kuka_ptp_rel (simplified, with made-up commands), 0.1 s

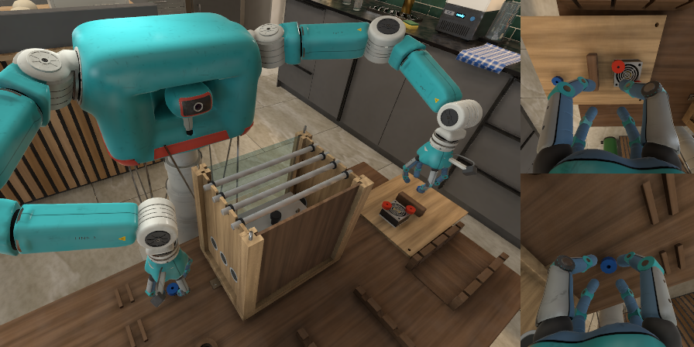R joints 69 49 -80 110 74 -77 -123, 407 -180 15, 0 0 -100, -95 -32 0, 42, tips 0 -28 123, 27 0 123, 0 28 123, -27 0 123. L joints 85 77 -98 72 -71 71 -35, 510 515 115, -1 -1 -100, 73 -68 0, 48, tips 0 31 123, 31 0 123, 0 -31 123, -31 0 123. Torso joints 377. Base. Camera 769 -221 650, -61 43 -66, 52 85 7

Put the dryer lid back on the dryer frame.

R: PTP_REL {A1 0.03, A2 0.04, A3 0.02, A4 0.07, A5 0.02, A6 -0.02, A7 0.03}
R: GRIP(42.2)
L: PTP_REL {A1 -1.62, A2 -1.40, A3 -0.97, A4 -2.97, A5 1.20, A6 -1.76, A7 -2.36}
L: GRIP(48.5)
